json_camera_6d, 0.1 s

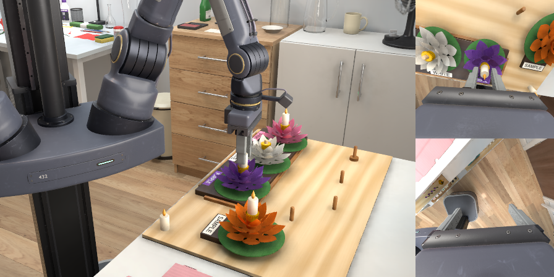R -522 56 601, 0 91 42, -87 20 -44, 110. L 83 38 1062, -1 91 42, -37 39 -84, 29. Base. Camera 585, 0 -91 -42
{"right": {"position": [-0.522, 0.056, 0.601], "rotation": [0.489, 0.368, -0.791, -0.873, 0.204, -0.444], "gripper": 0.110}, "left": {"position": [0.083, 0.038, 1.062], "rotation": [0.931, 0.159, -0.330, -0.366, 0.390, -0.845], "gripper": 0.029}, "base": [0.000, 0.000, 0.000]}

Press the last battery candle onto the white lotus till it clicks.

{"right": {"position": [-0.522, 0.055, 0.601], "rotation": [0.489, 0.367, -0.792, -0.873, 0.204, -0.444], "gripper": 0.110}, "left": {"position": [0.081, 0.006, 1.045], "rotation": [0.931, 0.158, -0.330, -0.366, 0.392, -0.844], "gripper": 0.029}, "base": [0.000, 0.000, 0.000]}
